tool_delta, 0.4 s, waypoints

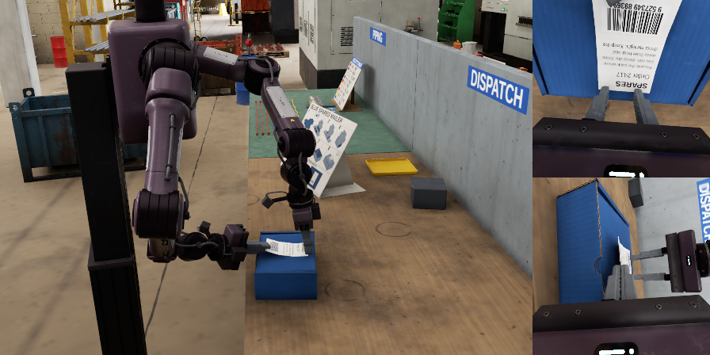R -28 665 1312, 85 27 46, 31 -95 -2, 0. L 89 668 1321, 14 99 -1, 6 0 100, 36. Base. Camera 759, -1 34 94, 100 4 0

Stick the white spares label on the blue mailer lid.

R500500500500500500512 L501501503500500500500 B500500500
